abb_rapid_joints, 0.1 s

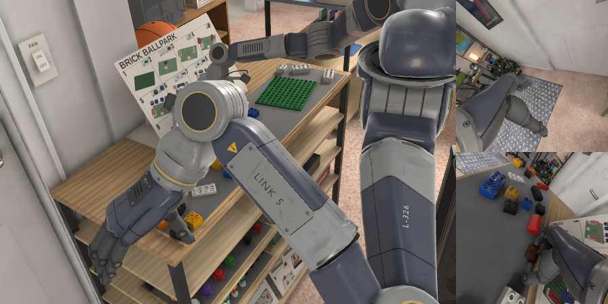R joints 44 55 -70 44 90 -69 -83, 564 -277 4, 0 0 -100, 36 93 0, 27, tips 16 18 106, 16 76 107, 6 43 74, -10 40 66, -22 39 60. L joints 85 71 -61 119 53 -102 49, 401 411 296, 0 0 -100, -82 -57 0, 96, tips 15 12 123, 21 -106 124, 4 -106 125, -13 -107 122, -28 -104 102. Torso joints 688. Base. Camera 144 747 755, 27 -75 -60, -96 -28 -9
T_ROB_R: MoveAbsJ [44.3,54.8,-69.6,43.8,89.5,-68.7,-83.0], vmax, fine, tool0;
T_ROB_R: g_MoveTo 26.9;
T_ROB_R: Set_thumb [16.1,17.8,106.2];
T_ROB_R: Set_index [16.4,75.9,106.8];
T_ROB_R: Set_middle [6.0,43.5,74.1];
T_ROB_R: Set_ring [-9.8,40.5,65.8];
T_ROB_R: Set_little [-21.7,39.5,59.5];
T_ROB_L: MoveAbsJ [85.5,70.8,-61.2,119.3,52.6,-101.8,48.6], vmax, fine, tool0;
T_ROB_L: g_MoveTo 96.0;
T_ROB_L: Set_thumb [15.1,12.0,123.1];
T_ROB_L: Set_index [21.1,-105.7,124.2];
T_ROB_L: Set_middle [4.0,-106.2,125.3];
T_ROB_L: Set_ring [-12.5,-106.9,121.5];
T_ROB_L: Set_little [-28.1,-104.4,102.2];
Set_torso [687.6];
Set_base [0.0,0.0,0.0];

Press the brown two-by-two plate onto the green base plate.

T_ROB_R: MoveAbsJ [43.9,54.7,-69.5,42.9,89.6,-68.5,-83.6], vmax, fine, tool0;
T_ROB_R: g_MoveTo 27.1;
T_ROB_R: Set_thumb [16.0,17.4,106.3];
T_ROB_R: Set_index [16.2,75.9,107.1];
T_ROB_R: Set_middle [6.0,43.5,74.2];
T_ROB_R: Set_ring [-9.8,40.5,65.9];
T_ROB_R: Set_little [-21.6,39.5,59.7];
T_ROB_L: MoveAbsJ [85.2,70.9,-61.3,119.1,52.5,-101.8,48.7], vmax, fine, tool0;
